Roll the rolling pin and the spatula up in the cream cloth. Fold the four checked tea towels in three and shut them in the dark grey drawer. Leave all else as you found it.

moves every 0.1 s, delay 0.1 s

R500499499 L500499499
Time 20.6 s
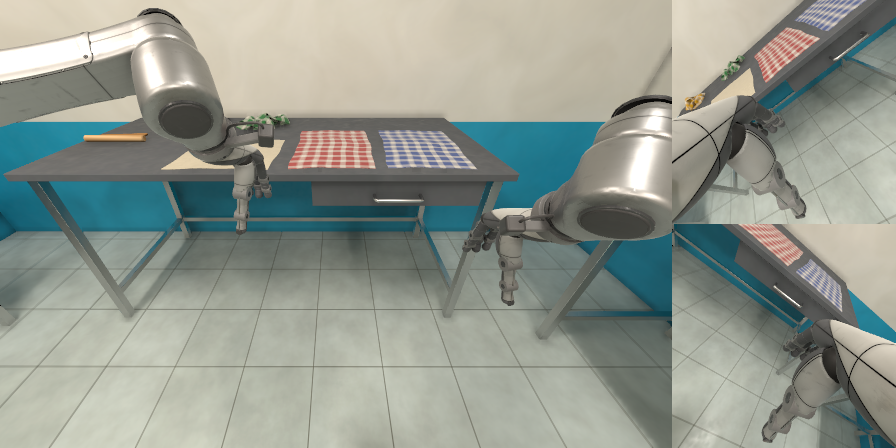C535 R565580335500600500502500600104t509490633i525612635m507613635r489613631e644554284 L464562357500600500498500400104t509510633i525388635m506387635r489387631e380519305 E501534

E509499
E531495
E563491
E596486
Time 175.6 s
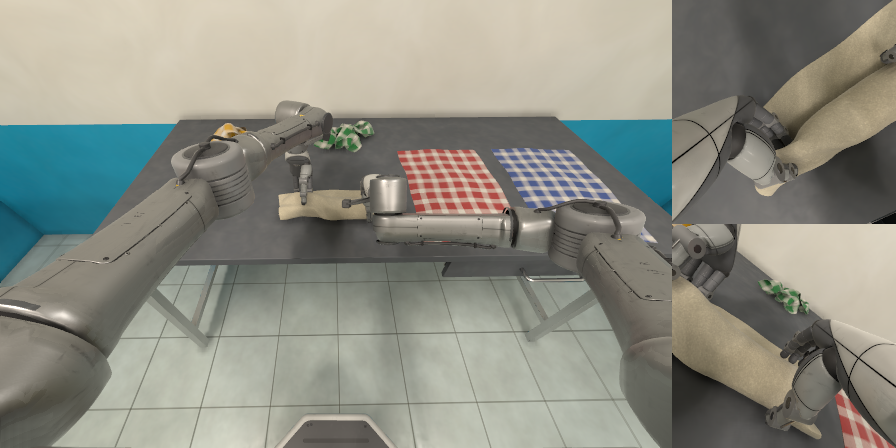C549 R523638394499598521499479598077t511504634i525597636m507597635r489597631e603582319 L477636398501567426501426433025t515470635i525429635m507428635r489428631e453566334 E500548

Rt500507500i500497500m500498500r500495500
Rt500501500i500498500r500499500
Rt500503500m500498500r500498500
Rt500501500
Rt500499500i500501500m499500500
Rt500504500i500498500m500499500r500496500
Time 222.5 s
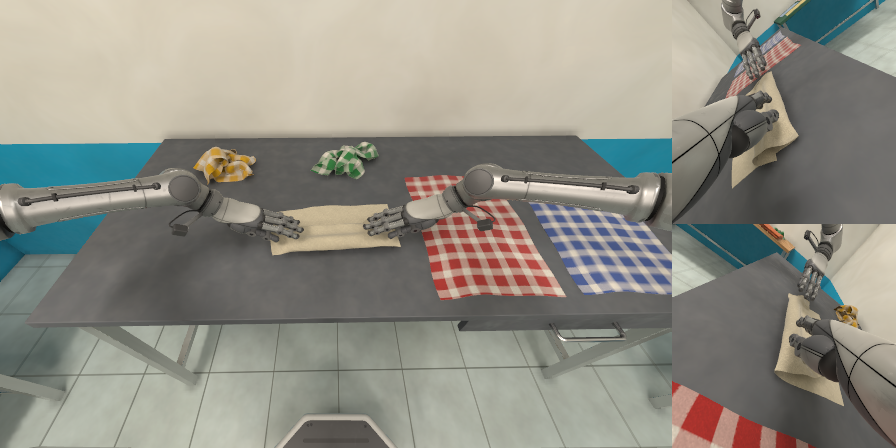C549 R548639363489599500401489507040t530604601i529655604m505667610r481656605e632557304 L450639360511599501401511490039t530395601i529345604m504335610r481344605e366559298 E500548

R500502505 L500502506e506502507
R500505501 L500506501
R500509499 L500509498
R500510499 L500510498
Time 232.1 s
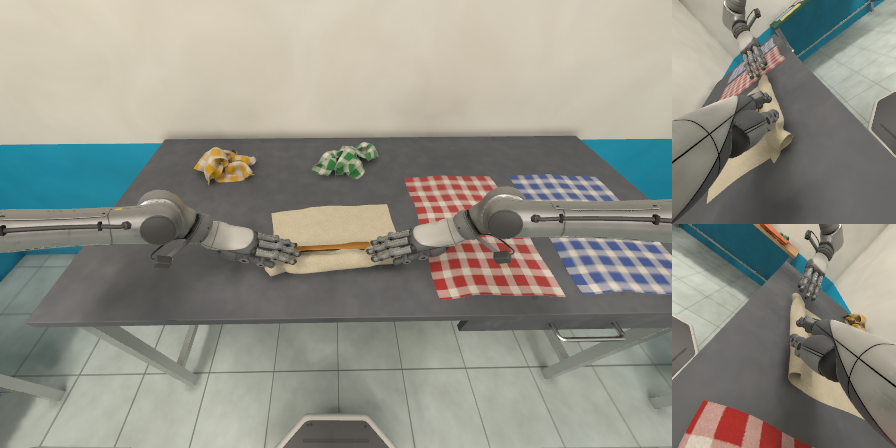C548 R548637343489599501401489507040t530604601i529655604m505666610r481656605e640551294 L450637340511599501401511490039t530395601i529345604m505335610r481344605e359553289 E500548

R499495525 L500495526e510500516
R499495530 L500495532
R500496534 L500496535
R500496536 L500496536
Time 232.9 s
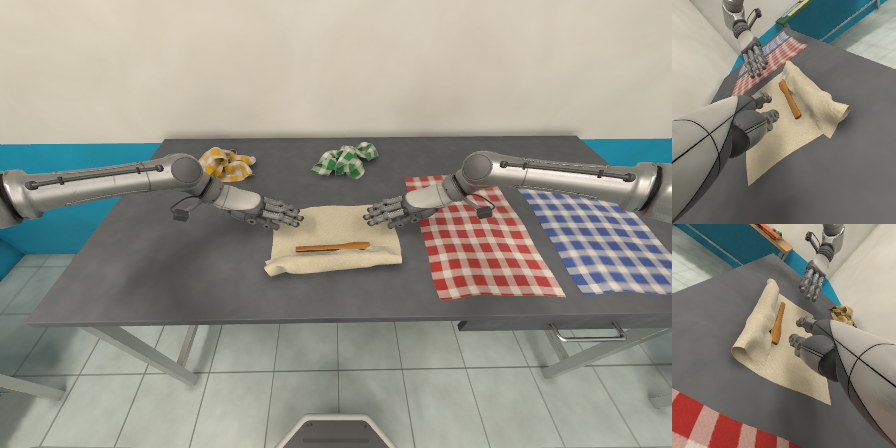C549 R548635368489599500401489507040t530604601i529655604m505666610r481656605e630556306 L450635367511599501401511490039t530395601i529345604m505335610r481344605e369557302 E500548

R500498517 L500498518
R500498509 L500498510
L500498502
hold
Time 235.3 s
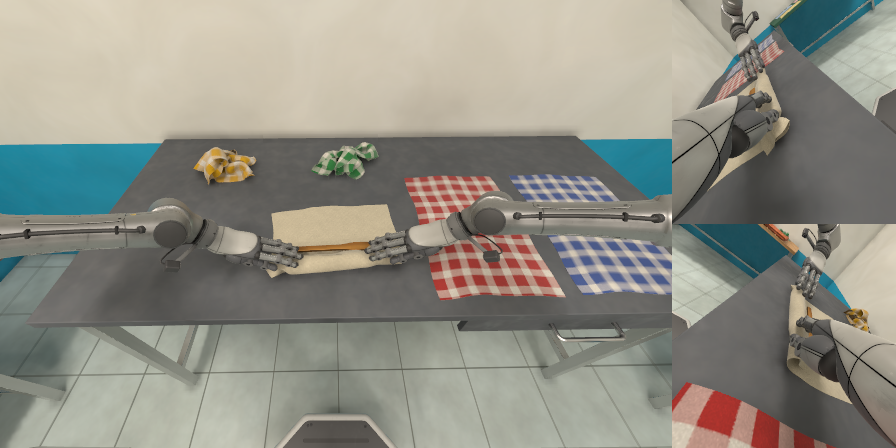C549 R548645347489599501401489508040t530604601i529655604m505666609r481656605e637555297 L450645341511599501401511490040t530395601i529345604m504333608r481344605e360557290 E500548

R500500491 L500500491m500502503
R500500490 L500500491
R500500490m501498502 L500500491m500503504
R500500490 L500500491m500503504
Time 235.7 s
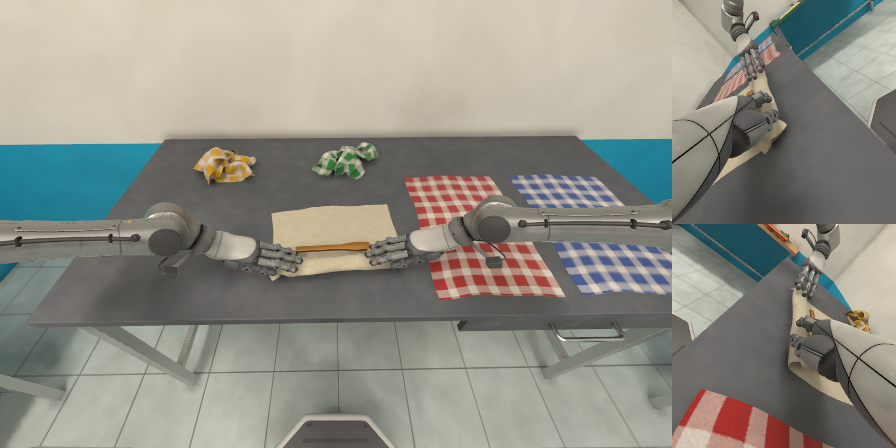C549 R548645343489599501401489508040t530604601i529655604m504667608r481656605e638555296 L450645338511599501401511490040t530395601i529345604m505333608r481344605e359557289 E500548

R500499490m501497503 L500499491
R500499491m501497503 L500499491m500504504
R500500492m500497503 L500500492
R500500493 L500500493
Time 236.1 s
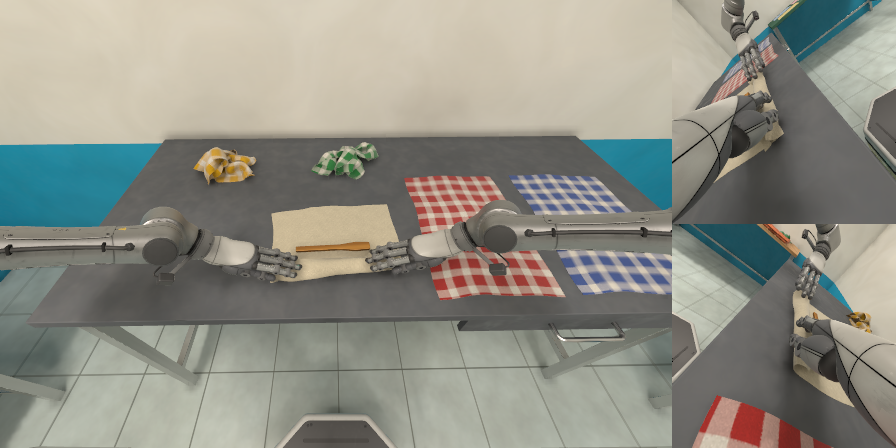C549 R548644339489599501401489508040t530604601i529655604m505665610r481656605e640554294 L450645335511599501401511490039t530395601i529345604m505335611r481344605e358556287 E500548

R500500494m500499502 L500500494m499501500
R500500495 L500500495m499499498
R500499496 L500499497m500497498
R500496498m499500500 L501495498
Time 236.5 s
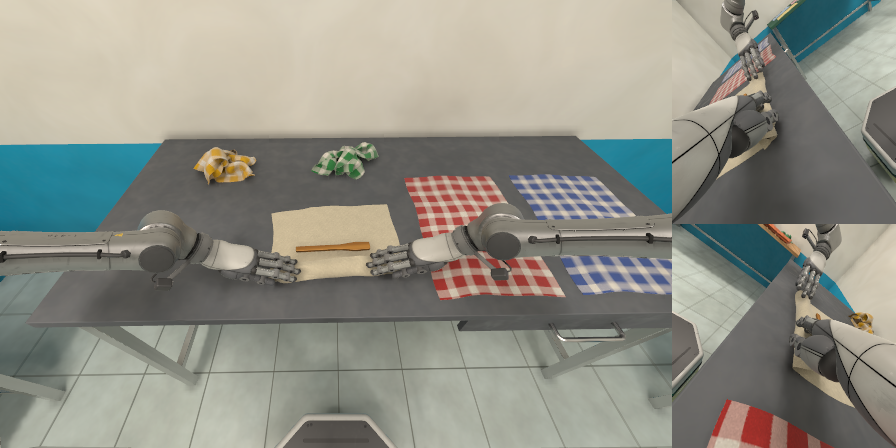C549 R548645337489599501401489508039t530604601i529655604m505665611r481656605e641554293 L450645332511599501401511490038t530395601i529345604m504337612r481344605e357556286 E500548

R500492500m499501499 L501492500
R500487501 L500488501m500501500
R500485501m500501499 L500485501e500488502
R500487502 L500486502m500500499
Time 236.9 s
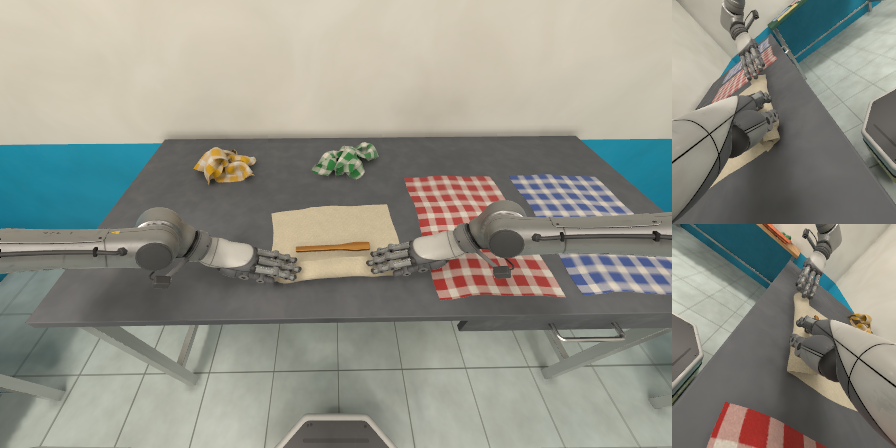C549 R548642337489599501401489508040t530604601i529655604m504665611r481656605e641552292 L450642332511599501401511490039t530395601i529345604m505335612r481344605e357554285 E500548

R499490503 L500490503m500501500
R499494507e497495506 L500495507m500501500
R499498511 L500498512m500495494
R499499517 L500499519
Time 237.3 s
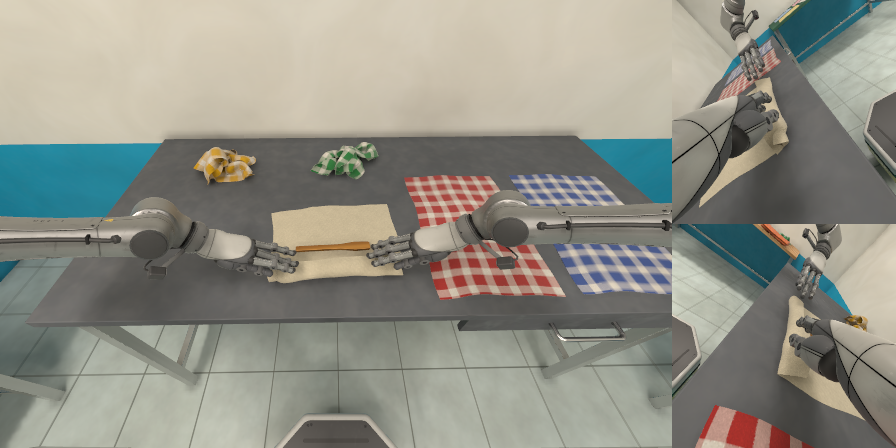C548 R548637339489599501401489507040t530604601i529655604m505666610r481656605e641549293 L450637335510599501401511490036t530395601i529345604m505341618r481344605e357551286 E500548

R500499523 L501499525
R500499529 L500499530
R500500532 L500499533m500501500
R500499532 L499499535
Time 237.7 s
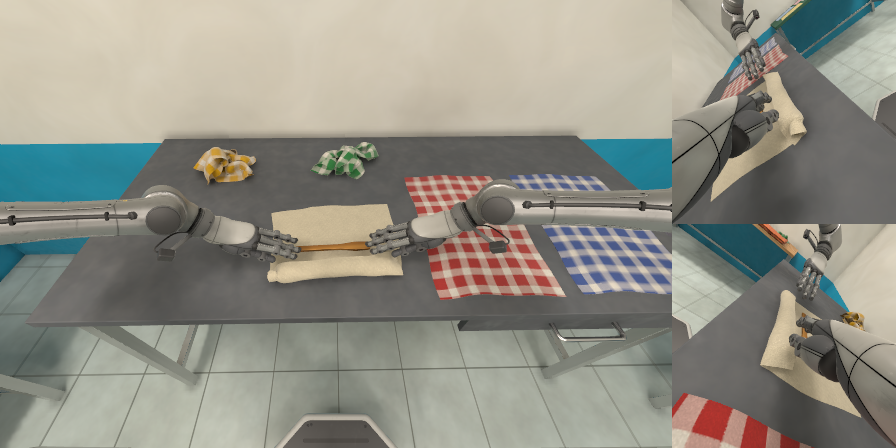C549 R548637349489599501401489507040t530604601i529655604m505666610r481656605e637551298 L450637345511599501401511490038t530395601i529345604m505337614r481344605e361553291 E500548

R500499532e485507518 L500499535m500501500
R500499531 L500499533m500494493
R500499527 L500499529e515506518
R500499521 L500499523
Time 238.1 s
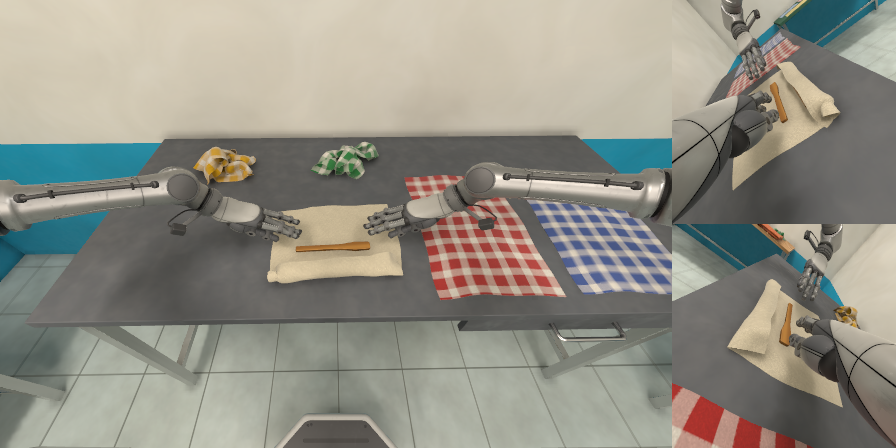C549 R548637363489599500401489507040t530604601i529655604m505666610r481656605e632555304 L450637360511599501401511490036t530395601i529345604m505341618r481344605e366557299 E500548

R500498516 L500498517
R500499508 L500499509m500501500
L500499502
Lm500501500
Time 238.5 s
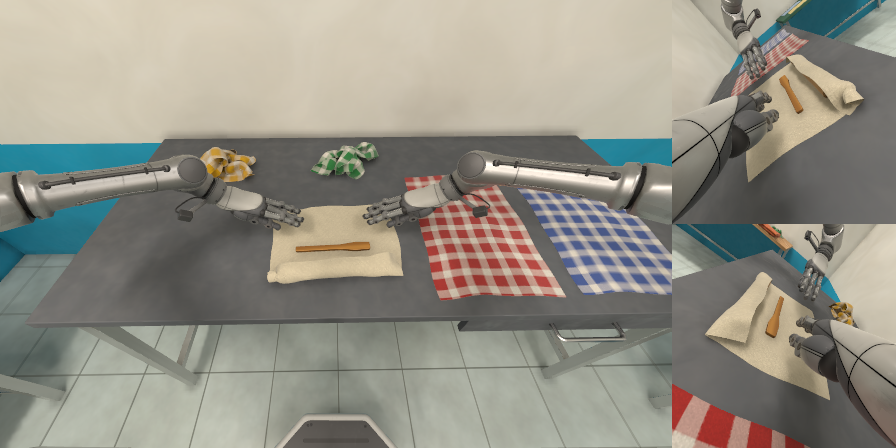C549 R548638370489599500401489507040t530604601i529655604m505666610r481656605e628557307 L450637368511599501401511490038t530395601i529345604m505338615r481344605e370559303 E500548

Lm500494493
R500500499501500500500 L500499499501500501500
R497501500505500497500 L502500499505500503500
R494501501509499495500 L505501499509500505500m500496495
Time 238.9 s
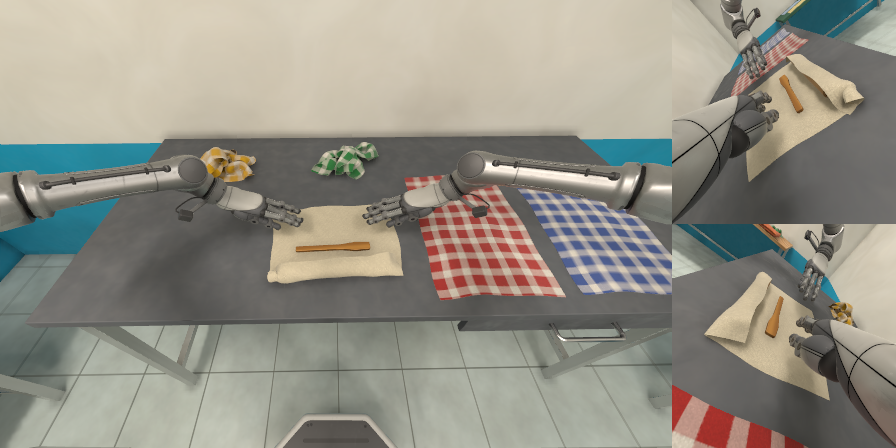C549 R548638371489599501401489507040t530604601i529655604m505666610r481656605e628557308 L450637368510599502401510490038t530395601i529345604m505338615r481344605e370558303 E500548

R491501502511499494500 L507502499511501506500m500501500
R490502503512500494500 L509502499512501506500
R490503503512499494500 L509503499512501506500m500496495
R490503502512499494500 L509504499512501506500
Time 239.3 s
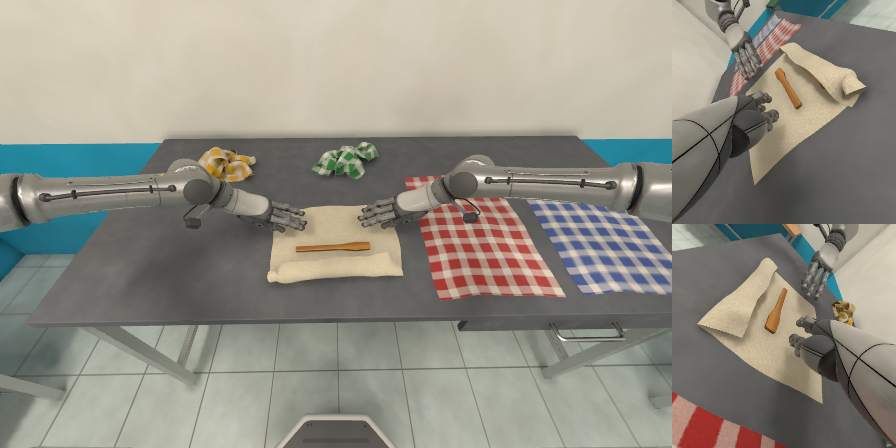C549 R545639373498599515400497506040t530604601i529655604m505666610r481656605e627554309 L452639369502599516400503492036t530395601i529345604m505341618r481344605e370556303 E500548

R492504501512499495500 L507504499512501506500
R494505499511499495500e499511500 L505504498511501505500
R497506498507499497500e499510500 L503505497507501503500e501510499
R499506498e499507500 L501507497
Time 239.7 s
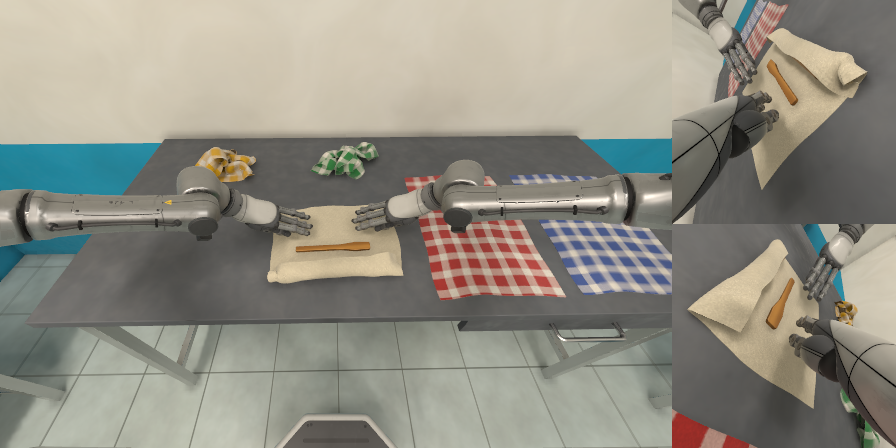C549 R542641374506595531400504505040t530604601i529655604m505666610r481656605e627555309 L455640369493595532400495493038t530395601i529345604m505338615r481344605e369560302 E500548

R500508498501500500500 L501508496m500501500
R500509497 L500508495m500497495
R500506496 L500506495
R500504495 L500504494
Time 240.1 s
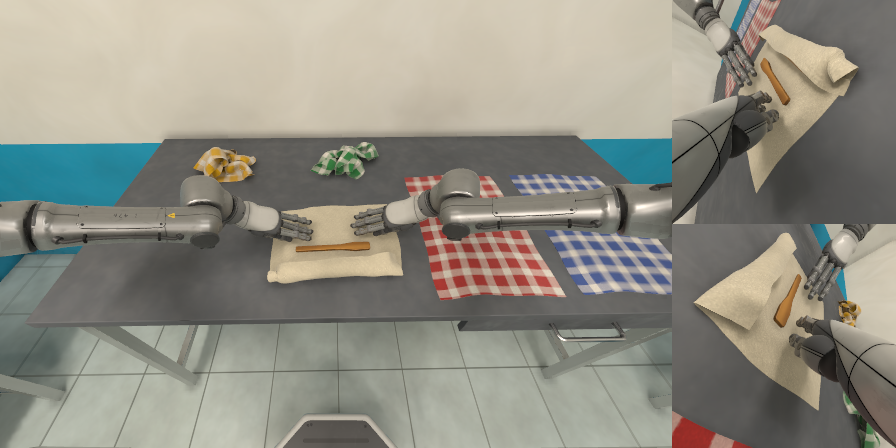C549 R541644374506594534400505504040t530604601i529655604m505666610r481656605e627559309 L455644368493594534400495493037t530395601i529345604m505340617r481344605e369562301 E500548

R500502494 L500502493
R500500494 L500500493
R500499494 L500499492
R500499493 L500499491m500501500
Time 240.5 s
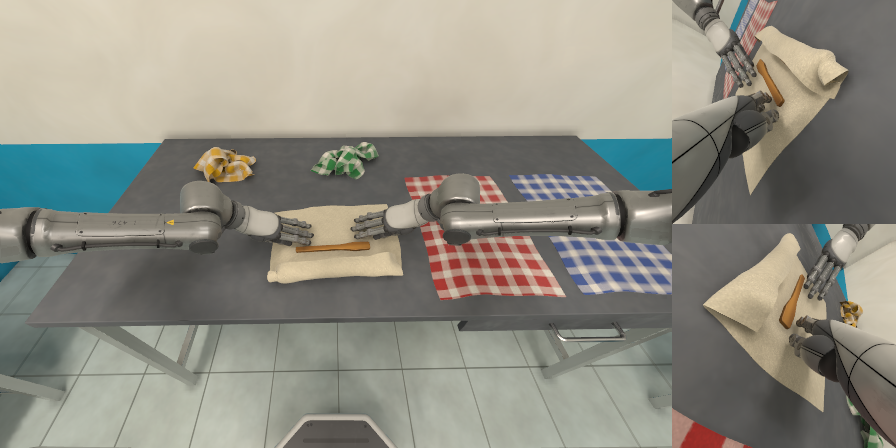C549 R541645372506594534400505504040t530604601i529655604m505666610r481656605e628561308 L455645366493594534400495493038t530395601i529345604m505338615r481344605e368564300 E500548

R500499492 L500499491m500497495
R500499491 L501499491
R500500491 L501499490
R500500490 L500500490
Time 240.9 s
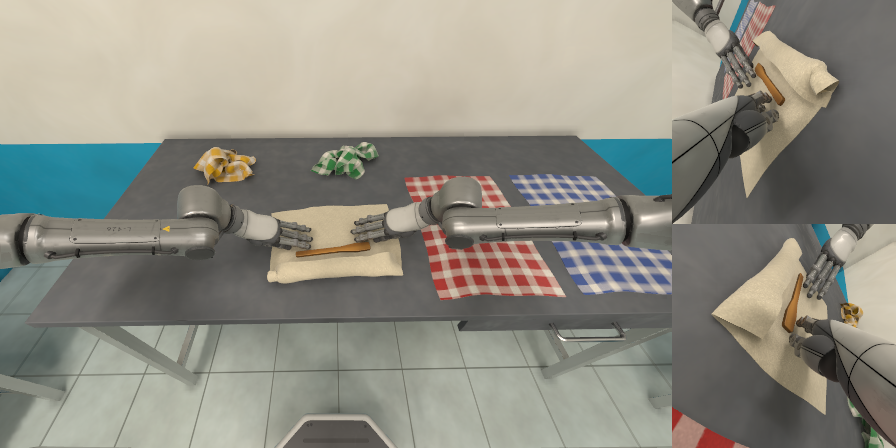C549 R541645369506594534400505504040t530604601i529655604m505666610r481656605e629561306 L455645363493594534400495493037t530395601i529345604m505339615r481344605e367565298 E500548

R500499490 L499500490
R500499491 L500499490
R500499491 L500499490m500501500
R500499491 L501499490m500497495
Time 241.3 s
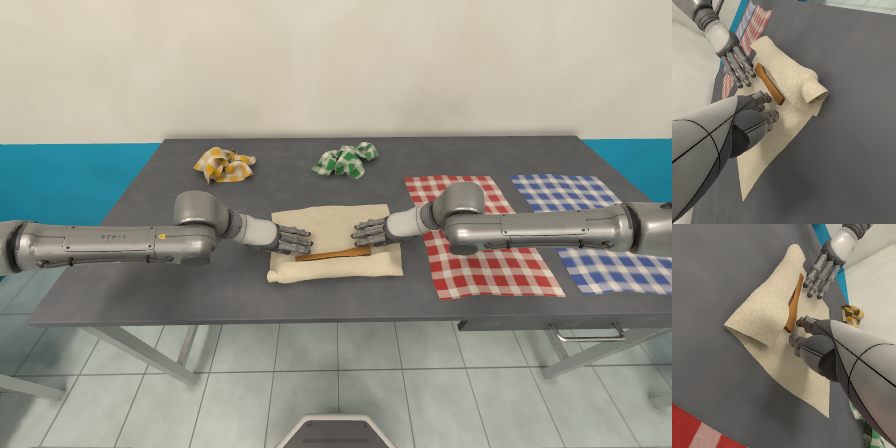C549 R541645365506594534400505504040t530604601i529655604m505666610r481656605e631563304 L455645359493594534400495493038t530395601i529345604m505338615r481344605e366566296 E500548

R500499491 L501499490
R500500492 L500499491
R501500493 L500500492
R500500493 L500500493
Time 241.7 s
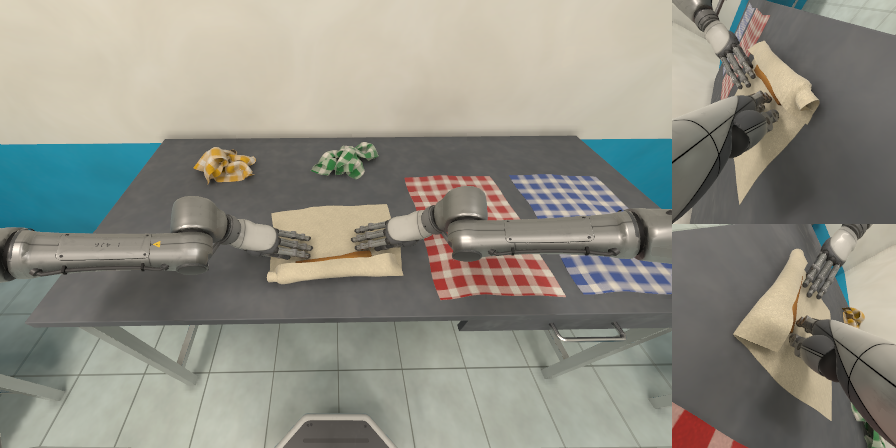C549 R541645362506594534400505504040t530604601i529655604m505666610r481656605e632563302 L455645355493594534400495493038t530395601i529345604m505338615r481344605e364566294 E500548

R500499494 L500500494i500501501
R500499495 L500499496i500500501
L500499497i500501501m500501500
Li500499500m500496495
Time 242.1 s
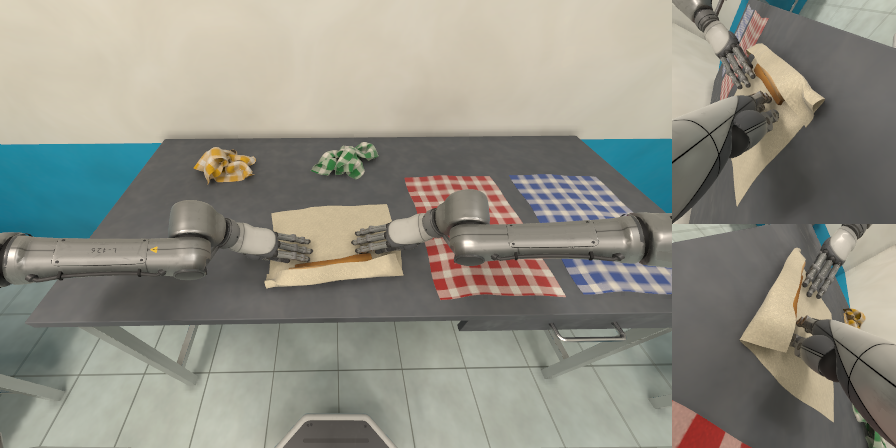C549 R542645360506594534400505504040t530604601i529655604m505666610r481656605e633564301 L455645353493594534400495493038t530395601i529345605m505338615r481344605e364567293 E500548

hold
hold
hold
R500494501 L500494501i500500499m500501500
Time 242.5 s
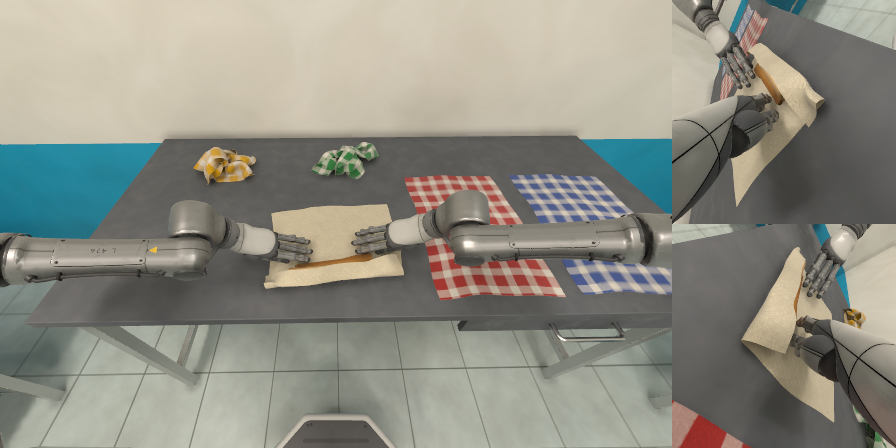C549 R541645360506594534400505504040t530604601i529655604m505666610r481656605e633564301 L455645353493594534400495493038t530395601i529345605m505337614r481344605e363567292 E500548

R501488503 L499488502
R502484505 L498484504i501500500m500496495
R502483506 L498484504
R502485505 L498486504i500501501
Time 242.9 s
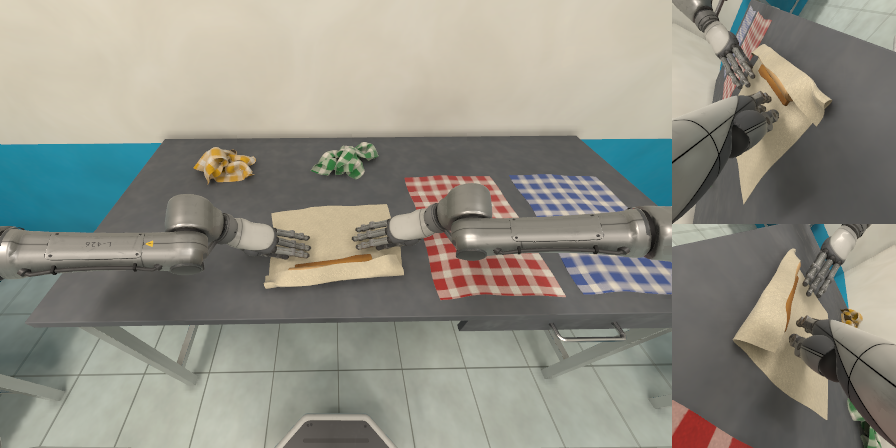C549 R542642361506594534400505504040t530604601i529655604m505666610r481656605e633561302 L455641354493594534400495493037t530395601i529345604m505340617r481344605e363564293 E500548

R503489502 L498489502
R503494496497500502500 L497493496496499498500m500501500
R504497488493501504500 L496497488493499496500
R506499478491501505500 L496499479492500495500m500496495
